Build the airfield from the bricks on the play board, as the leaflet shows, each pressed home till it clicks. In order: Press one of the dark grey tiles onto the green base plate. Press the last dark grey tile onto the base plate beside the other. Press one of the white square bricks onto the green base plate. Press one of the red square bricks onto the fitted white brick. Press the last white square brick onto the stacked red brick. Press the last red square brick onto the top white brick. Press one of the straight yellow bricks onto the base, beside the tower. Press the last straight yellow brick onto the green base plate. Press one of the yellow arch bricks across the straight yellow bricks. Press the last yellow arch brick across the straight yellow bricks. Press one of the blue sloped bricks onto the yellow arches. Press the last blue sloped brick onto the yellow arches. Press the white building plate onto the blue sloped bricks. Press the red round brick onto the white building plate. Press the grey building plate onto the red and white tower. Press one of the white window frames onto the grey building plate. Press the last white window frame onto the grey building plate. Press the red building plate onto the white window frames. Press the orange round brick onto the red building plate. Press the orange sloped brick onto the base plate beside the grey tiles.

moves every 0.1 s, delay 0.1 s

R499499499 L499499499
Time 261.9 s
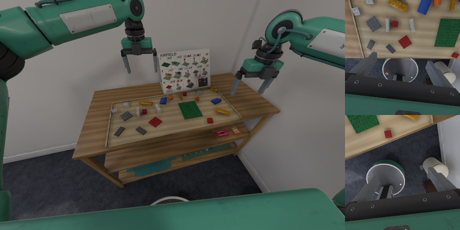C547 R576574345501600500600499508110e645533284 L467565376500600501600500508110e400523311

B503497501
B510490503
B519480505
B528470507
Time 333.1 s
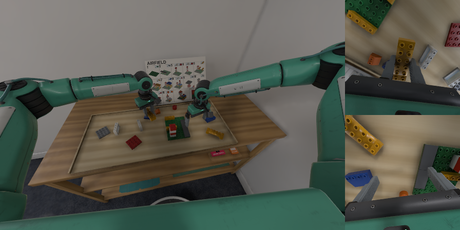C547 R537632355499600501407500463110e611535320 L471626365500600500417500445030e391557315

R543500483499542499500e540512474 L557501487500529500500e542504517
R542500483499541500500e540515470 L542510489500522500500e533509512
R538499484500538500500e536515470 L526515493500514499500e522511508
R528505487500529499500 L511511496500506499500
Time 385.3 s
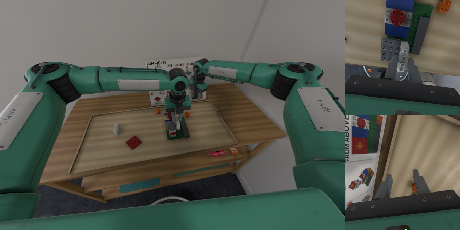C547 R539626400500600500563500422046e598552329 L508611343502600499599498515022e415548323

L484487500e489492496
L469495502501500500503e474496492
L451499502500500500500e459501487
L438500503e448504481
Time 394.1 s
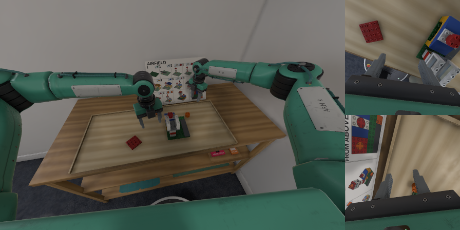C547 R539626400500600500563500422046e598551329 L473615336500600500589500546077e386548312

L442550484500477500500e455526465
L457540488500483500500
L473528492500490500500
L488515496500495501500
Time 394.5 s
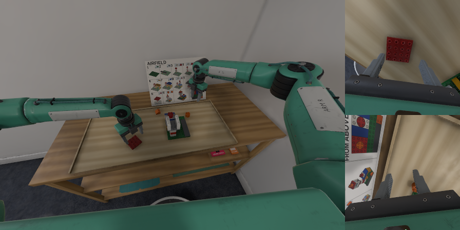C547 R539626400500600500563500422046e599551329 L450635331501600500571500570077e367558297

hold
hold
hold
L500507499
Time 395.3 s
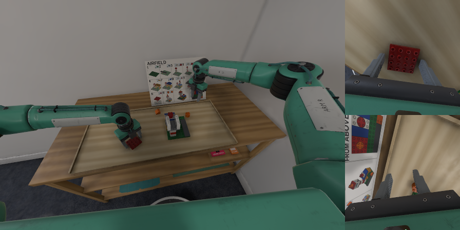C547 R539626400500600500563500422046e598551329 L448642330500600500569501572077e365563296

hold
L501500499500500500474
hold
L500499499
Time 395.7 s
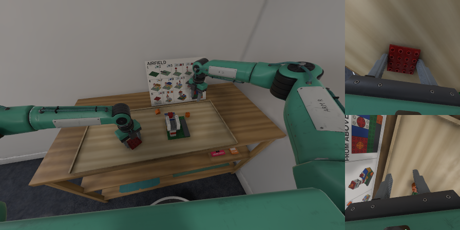C547 R539626400500600500563500422046e598551329 L448643330500600500569501572063e365563296

hold
hold
hold
L501486500
Re497501501 L504472500500501500500e501485501
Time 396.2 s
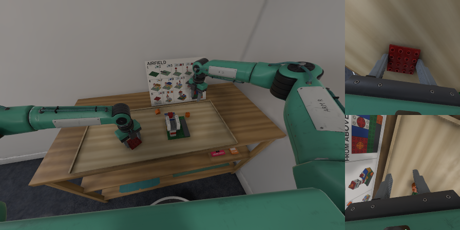C547 R539626400500600500563500422046e598551329 L448642330500600499569501572063e365563296

L515461503500505500500e508478509
Re498503501 L529453506500510500500
L545450511500516500500
L558451513500520500500e546476535
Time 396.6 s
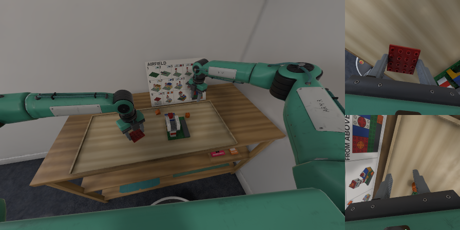C547 R539627400500600500563500422046e598551330 L458625333500600500577500564063e369555300

L564450515500522500500e556473536
L564454514500522500500e558479532
L561469513500521499500e557487527
L556487512501520499500
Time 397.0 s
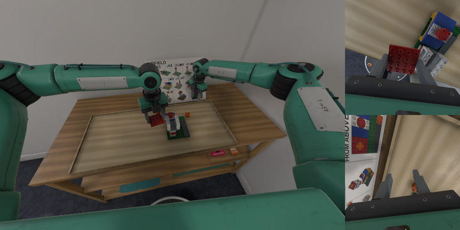C547 R539626400500600500563500422046e598552329 L485604339499600499594501535063e392544314

L542505510501515499500
L526516506501509500500
L511513502501504500500
L502504500500501499500
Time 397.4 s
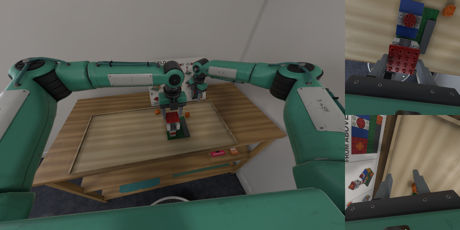C547 R539626400500600500563500422046e598552329 L502607342499600500599501516063e410545321

hold
hold
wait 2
L499500499
hold
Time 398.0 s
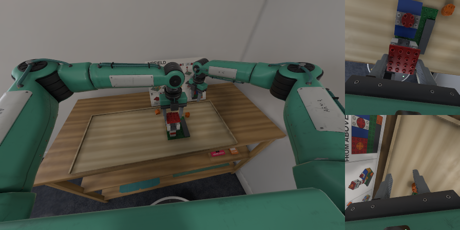C547 R539626400500600500563500422046e598552329 L502607342500600500599500516063e411546322

hold
L499499499
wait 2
L499503499
L499507499499500500500
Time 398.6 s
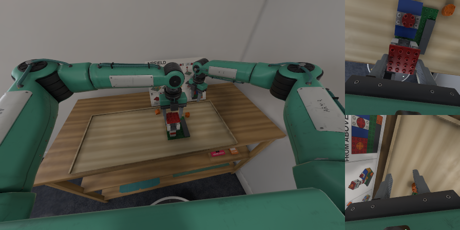C547 R539626400500600500563500422046e598552329 L502608342500600500599500516063e411546322

L499507499
L499505499
L499503498
hold
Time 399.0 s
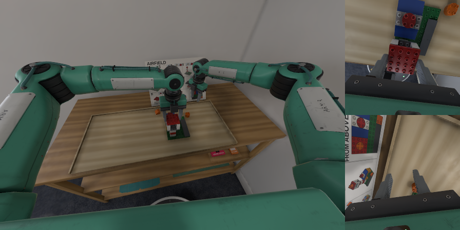C547 R539626400500600500563500422046e598552329 L502610342500600499599500516063e411548322

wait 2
L499503499
L499506499
L499512499
L499517499
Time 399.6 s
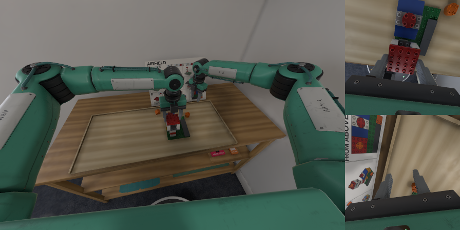C547 R539626400500600500563500422046e598552330 L502611343500600499599500516063e411548323

L499515499
hold
hold
L499514499500500501500
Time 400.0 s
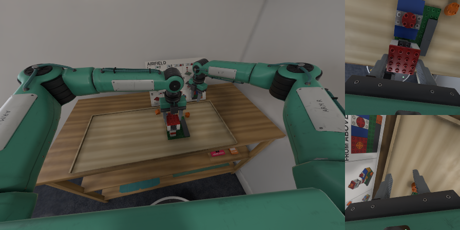C547 R539626401500600500563500422046e598552330 L502612343500600499599500516063e411549323

hold
L499513499
L499507499
L499501499
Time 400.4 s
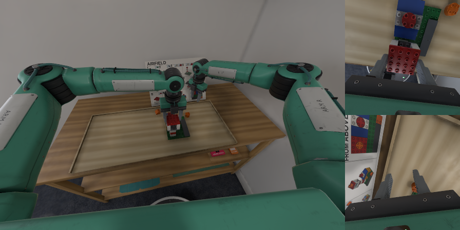C547 R539626401500600500563500422046e598552330 L502612343500600500599500516063e411549323

L499500499e501498500
L499499499500500500510
L499499499500500500508
hold
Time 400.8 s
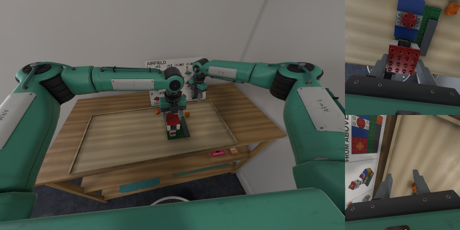C547 R539626400500600500563500422046e598552329 L502612342500600499599500516063e411548322

hold
hold
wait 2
L499495498
L499490499
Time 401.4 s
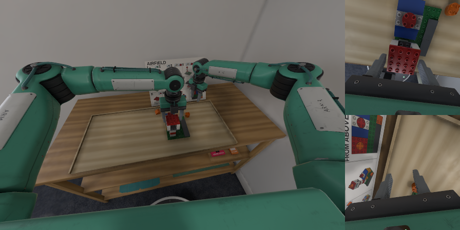C547 R539626400500600500563500422046e598552329 L502612342500600499599501516071e411548322

L498484501501498500500
L495482503501495500500
L486487512500485500500
L476494522500474500490
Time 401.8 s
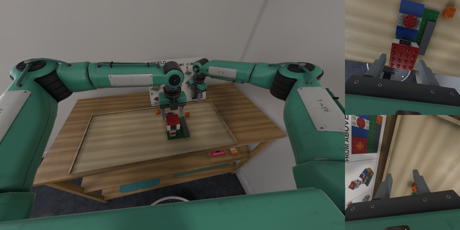C547 R539626400500600500563500422046e598552329 L501606343500600500598500519071e410545322

L467500530500464500500e480499493
L461505535500457500486e481499493
L459513537501455500500
R499499497 L459520538501455501495
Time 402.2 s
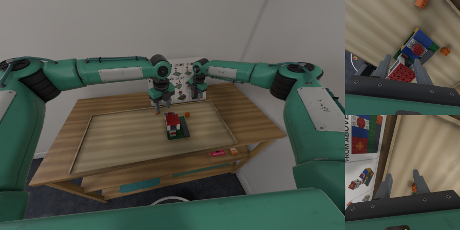C547 R539626400500600500563500422046e598552329 L487606356500600499575501566051e402544319

R494502489500503500500 L458527538500455501500
R488507479500507500500 L459530537501455500500e492516499
R478514464500512500500 L461530536501456501500e495515499
R473520454500515500500 L464526533501460501500e499516501
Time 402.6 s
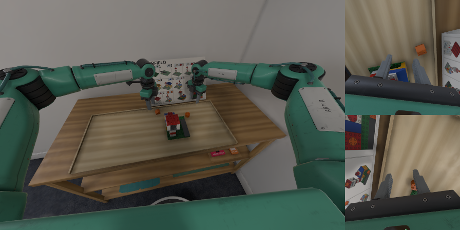C547 R536628396500600500559500419046e599551329 L469617374500600499515501599046e396550317

R477518460500513500500 L473519524501470500500e500513501
R484512473500509500500 L483512515501481500500
R492505486499505501500 L492505507501491501500
R498501495
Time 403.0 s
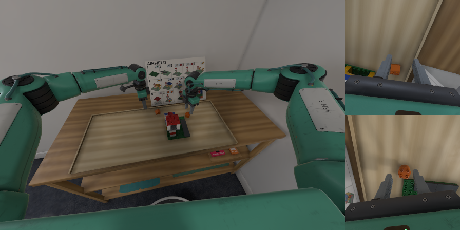C547 R526635380501600501542500409046e601552328 L457626385501600499468501595046e395555317

R500499499500500500500
R500499499
hold
hold
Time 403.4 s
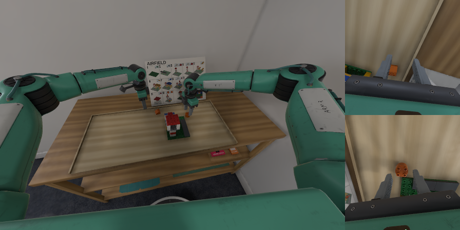C547 R526636379500600500541500409046e600552328 L457626386500600500466500594046e395555317

L501499499
R501499500
hold
hold
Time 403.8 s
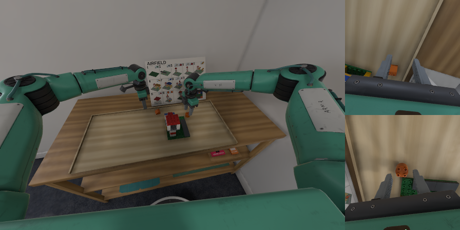C547 R526636379500600500541500409046e600553328 L457626386500600500466500594046e395555317

hold
R500509500
R500519501
R500518500 L500499499
R501510500
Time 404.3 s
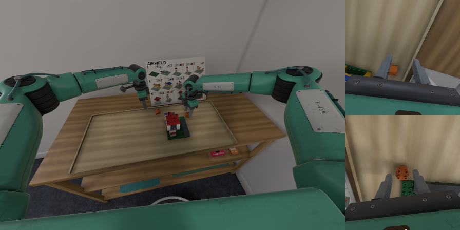C547 R526640379500600500541500409046e600555329 L457626386500600500466500594046e395555317

R500503499
hold
hold
R500500499500501500474
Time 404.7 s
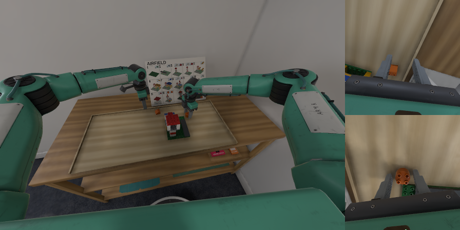C547 R526643379500600500541500409046e599556329 L457626386500600500466500594046e395555317

hold
R500499499500500500500
hold
hold
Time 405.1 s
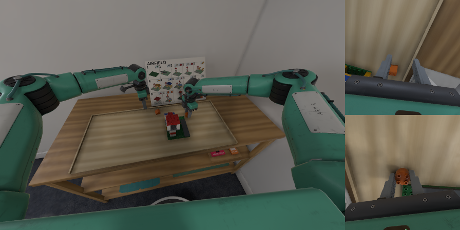C547 R526643379500600500541500409030e599557329 L457626386500600500466500594046e395555317

hold
R500486499
R500472499
R499460497e501480498
R496453492e501476497
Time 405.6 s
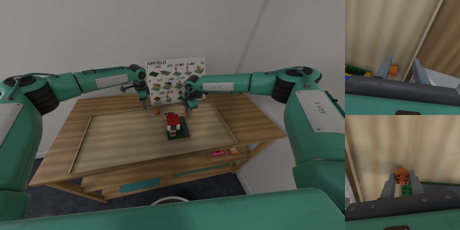C547 R526637379500600500541500409030e600554328 L457626386500600500466500594046e395555317

R487450480e500473496
R478450466
R470450454
R465453447
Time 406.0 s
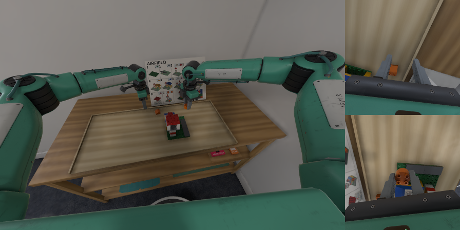C547 R520616371500600501541501409030e601541326 L457626386500600500466500594046e395555317

R464466445
R466482449
R475502462e481494505
R484514476499500500500
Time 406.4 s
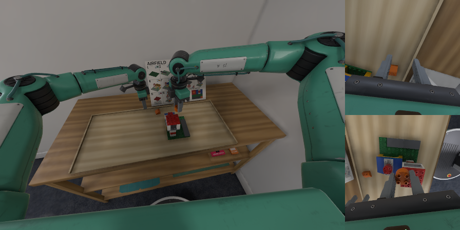C547 R505601349500600501541501409030e595532326 L457626386500600500466500594046e396555317

R493512487
hold
hold
R500500499
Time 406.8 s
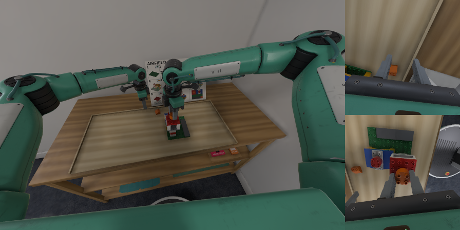C547 R501605343500600500541500409030e592532327 L457626386500600500466500594046e396555317

hold
hold
R500503500
R499506500
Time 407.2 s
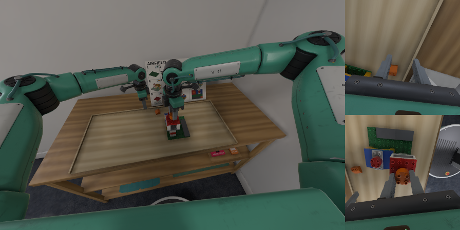C547 R501606343500600500541500409030e592532328 L457626386500600500466500594046e396555317

R499506500
R500504499
R500502499
hold
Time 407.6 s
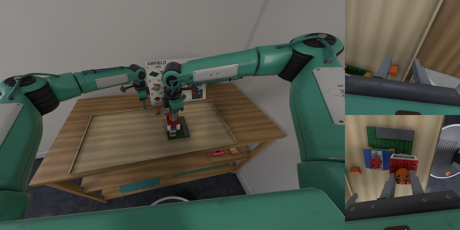C547 R500608343500600500541500409030e591533328 L457626386500600500466500594046e396555317

hold
R500502499
R500504499499500500500
R500507499
R500511499
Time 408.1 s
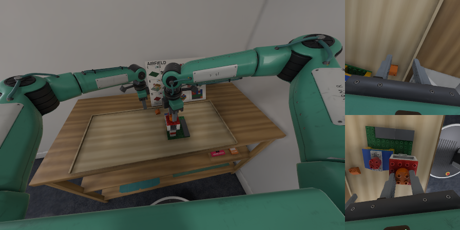C547 R500609343500600499541499409030e591534329 L457626386500600500466500594046e395555318

hold
R501509499
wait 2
R500504499
R500500499
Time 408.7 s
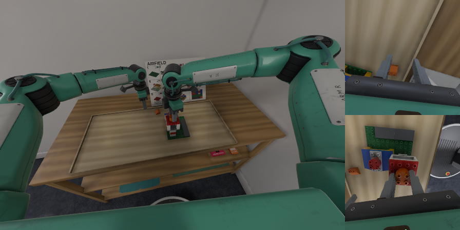C547 R500609344500600499541499409030e591535329 L457626386500600500466500594046e396555318

R500499499
R500499499500500500510
R500499499500500500508
hold
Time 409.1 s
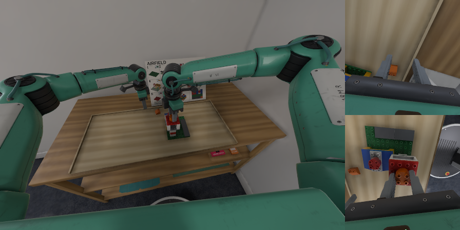C547 R500609343500600499541499409030e591534329 L457626386500600500466500594046e396555317

hold
R501497499 L502499499
R501487499 L509501499
R501477499 L518504500
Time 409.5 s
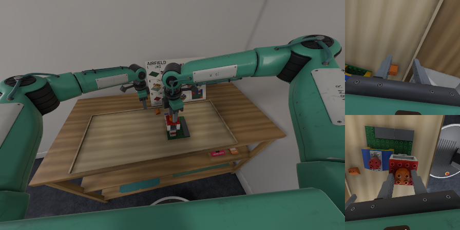C547 R501608343500600498541498409038e591534328 L458626386500600500466500594046e396555317

R506479499 L533511502
R514487500501500500503 L543517503e537511514
R531493502e527498489 L538516503
R547497503500500500512e542502483 L525511502
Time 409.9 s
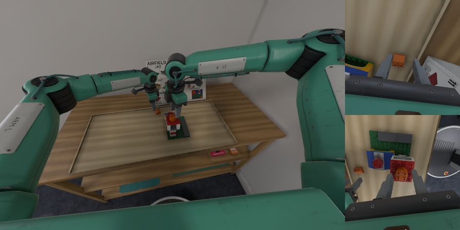C547 R505601343500600500541500409041e595531326 L473632387500600499467501594046e406558321

R558499504e553507477 L512505500
R564500504500500500512e554509472
R566500504e553511468
R565499504500500500505e549512465
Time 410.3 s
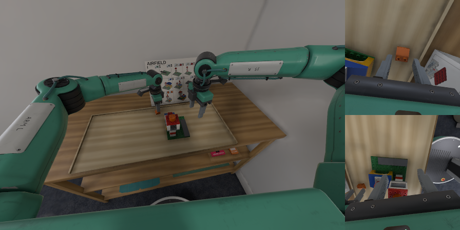C547 R532601346499600500541500409065e616533316 L477634388500600500466500594046e412560323

R565499505e544514464
R565499505e541515462
R563499505e535514463
R558500505501500499500e528512466
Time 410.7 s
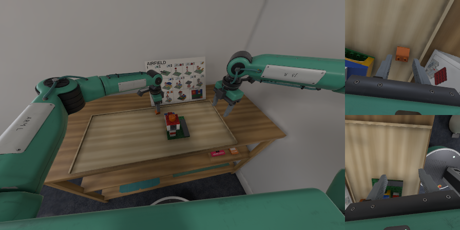C547 R561601348499600499541500409070e637539298 L477634388500600500466500594046e411560323

R543501504
R526501502
R511500501 L499499499
hold
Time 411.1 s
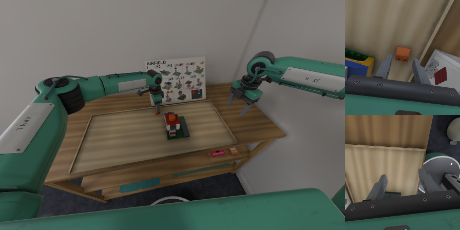C547 R578601350500600500540500409070e647543286 L477634388500600500466500594046e411560323

hold
R499499499500500500500
L500501499
L500509499
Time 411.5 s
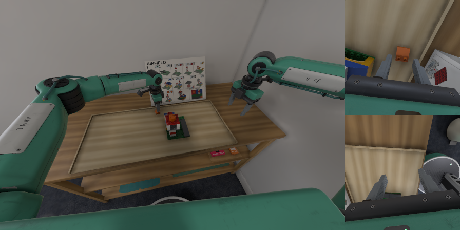C547 R578601350500600500541500409070e647543286 L477634388500600500466500594046e411560323

L499517498
L499516498500499499500
L499511499
hold
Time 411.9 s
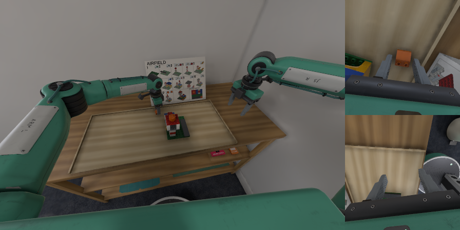C547 R578601350500600500541500409070e647544286 L477641387500600499466501594046e412563323

hold
L500499499501500500474
hold
hold
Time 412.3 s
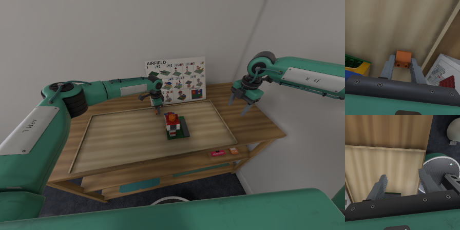C547 R578601350500600500541500409070e647544286 L477641388500600500466500594031e412564323

hold
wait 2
L502486498500504500500
L506472496500509500500
Re499499502 L515459493500520500500e508480502
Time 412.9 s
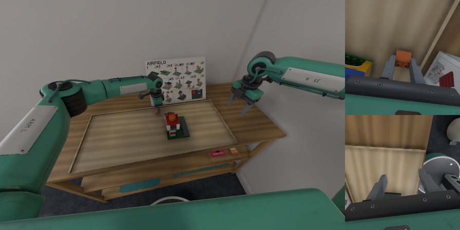C547 R578601350500600500541500409070e647544285 L478638387500600500470500595030e412563323

L524455490500531500500e513478503
L530463488499538500500e518482503
L532476487499541500500
L533487487500543500500
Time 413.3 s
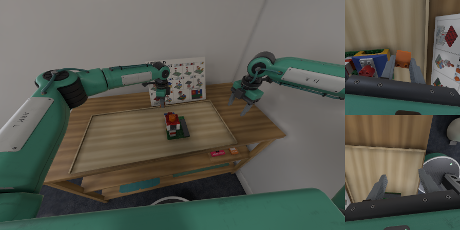C547 R578602350500600500541500409070e647544286 L489621383500600500519500598030e416554324

L533496487500544500500
L533499487500543499500e526504505
L533500486500543499500e526502504
L532500486500542500500
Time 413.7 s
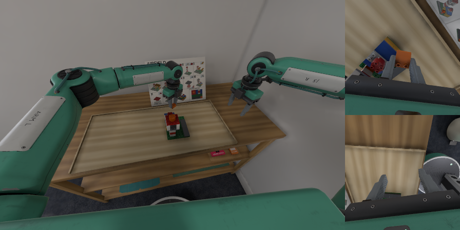C547 R578602350500600500541500409070e647544286 L504620377500600500576500565030e425554326

L530504488500538500500
L522519491500529499500
L513534494500518499500
L505536497500509500500e510520500
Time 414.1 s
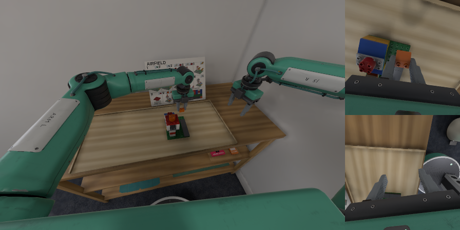C547 R578602350500600500541500409070e647543286 L516626373500600500598500520030e434558327

R499498499 L501529498e508513500
L500515498e505508500
L499504499e503504500
Le502503500
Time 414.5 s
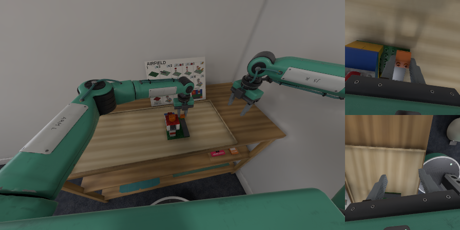C547 R578601350500600500541500409070e647543286 L517636373500600500599500515030e437564327

hold
hold
L499503499
L499507498499500499500
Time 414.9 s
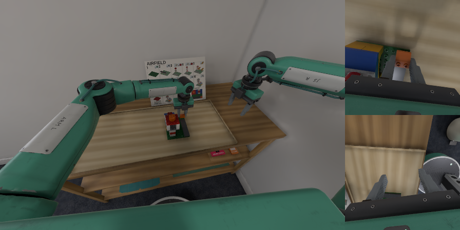C547 R578601350500600500541500409070e647543286 L517636373500600500599500515030e437564327

L500507498
L500504498
hold
hold
